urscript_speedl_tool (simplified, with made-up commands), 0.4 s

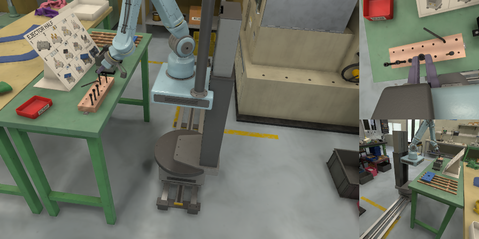R -350 629 1117, -68 73 9, 13 -1 99, 12. Base. Camera 1597, 3 63 78, 100 -4 0

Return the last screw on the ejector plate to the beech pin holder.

speedl(in_tool([-0.014, -0.001, 0.014, 0.00, 0.00, 0.00]), a=5)
rq_move(255)
set_base([0.000, 0.000, 0.000])
